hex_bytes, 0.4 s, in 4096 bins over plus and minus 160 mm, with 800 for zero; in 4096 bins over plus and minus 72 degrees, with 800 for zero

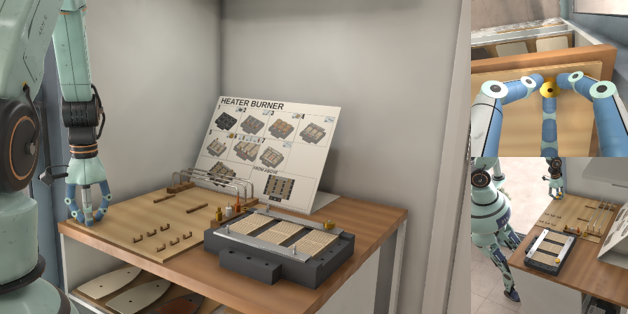R -334 382 951, 1 100 1, -28 -1 96, 19, tips 0 -17 146, 15 9 146, -16 9 146. Base. Camera 405, 0 24 97, 100 -2 0

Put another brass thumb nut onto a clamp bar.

67B78969A7FD80172AF7F800800800800800800800800800800800800
